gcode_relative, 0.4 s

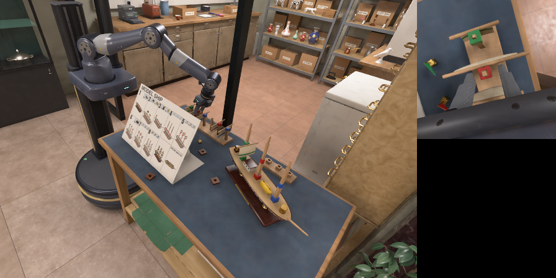R 536 322 853, -38 0 -93, 1 100 0, 40. Base. Camera 1295 -451 1506, -51 59 -62, 71 70 8

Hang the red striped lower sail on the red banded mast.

G91 G1 X0.2 Y0.0 Z-0.4 A0.0 B0.0 C0.0 S0.1
